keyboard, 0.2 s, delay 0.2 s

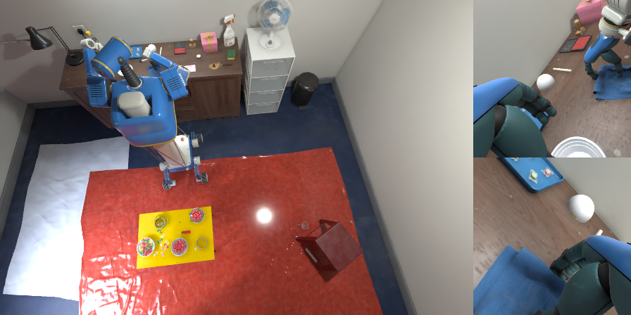R -717 1447 1403, 3 99 -15, -21 15 97, 45, tips 15 17 124, 21 77 126, 4 77 126. L -960 1294 1341, 18 98 -10, -49 0 -87, 67, tips 15 -6 124, 21 -88 125, 4 -87 125. Base. Camera 1821, 0 94 35, 100 0 0

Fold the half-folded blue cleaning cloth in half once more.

R> s2 L> x1
